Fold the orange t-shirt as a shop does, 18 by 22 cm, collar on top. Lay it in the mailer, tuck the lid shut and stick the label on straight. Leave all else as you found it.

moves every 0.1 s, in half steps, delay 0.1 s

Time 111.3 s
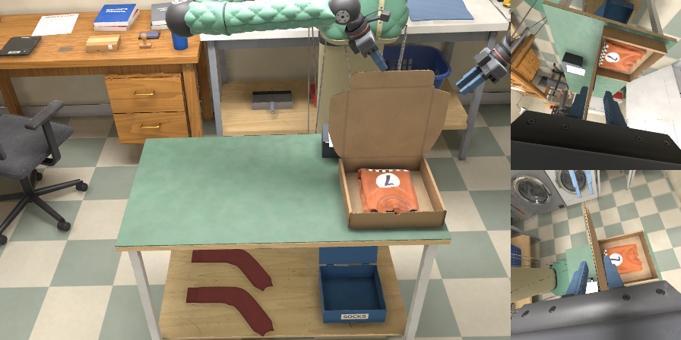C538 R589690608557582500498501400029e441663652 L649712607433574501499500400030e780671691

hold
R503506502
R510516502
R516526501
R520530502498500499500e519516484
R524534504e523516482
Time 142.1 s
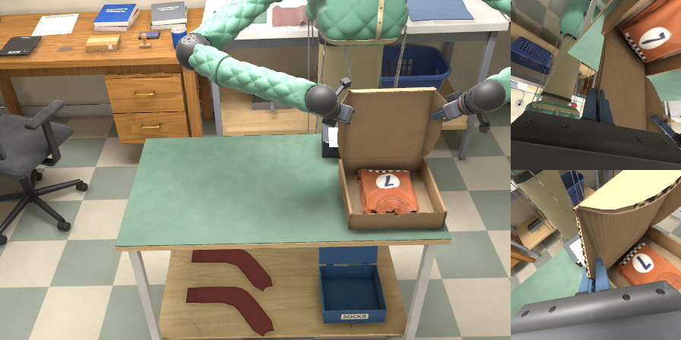C538 R562732603538569561585500447003e446693654 L632732602464569563414500450003e748689651

R504496501499480502500 L494496501498520499500
R507498500497476500500 L494498501498522499500
R507498500500472500500 L494498501501526498500
R507498500500470500500e546496459 L492498501501532498500
R509498501500468500500e543478457 L492498501501534498500
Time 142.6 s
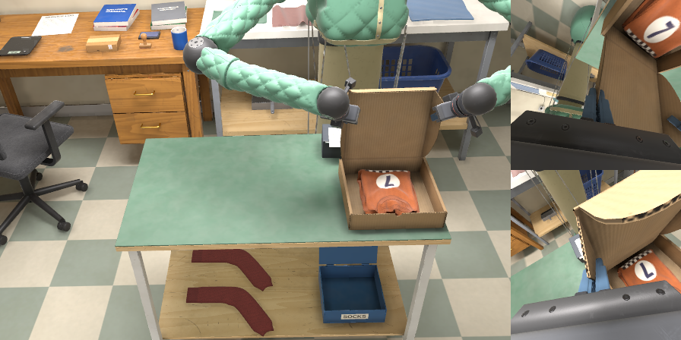C538 R563732603524570568594500467003e453693648 L631732602479569569405500470003e741689645

R509496501499466502500e545464453 L490498503500534500500e452480457
R508496503499468502500e544458455 L490498503498532499500e455462456
R508496503497468500500e543454457 L490498503498532499500e453454455
R508496503500468500500e545452456 L490498503500532497500e451458458
R509496501500468500500e547452457 L492498501501530498500e450456460
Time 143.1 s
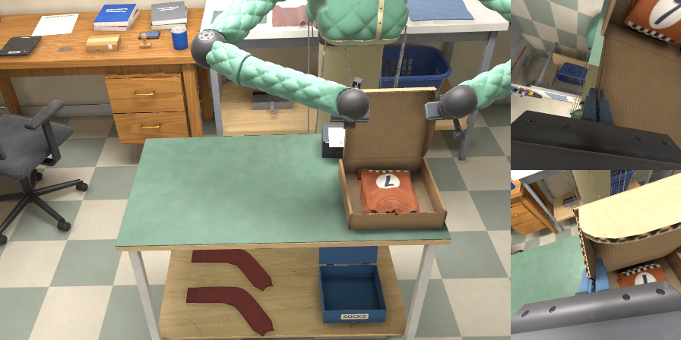C538 R565732603503570572600500497003e461681638 L630732601500569572400500500003e732679636

R509496501499472502500e546452462 L492498501500528500500e453456462
R508496503497474500500e543456467 L493498503498526499500e456452465
R506496502497478500500e538462470 L494498505498522499500e459464471
R506496502499482502500e534472475 L495498504498516499500e464474478
R505496503500488500500e531478480 L495498504500512497500e468480480
